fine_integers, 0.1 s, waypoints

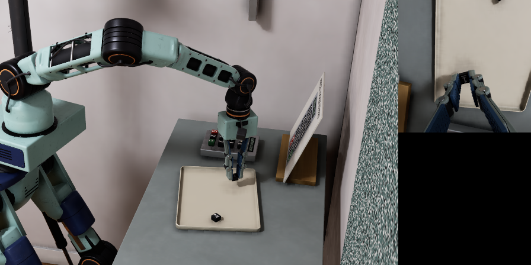R 552 221 58, 1 0 -100, -71 -70 -1, 18. Base. Camera 1106 -1253 1067, -36 79 -49, 90 43 3
55202,22117,5821,-28940,12093,-54,1780,0,0,0

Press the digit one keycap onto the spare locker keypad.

54827,23389,7302,-28277,13667,6,1,-33,-42,2
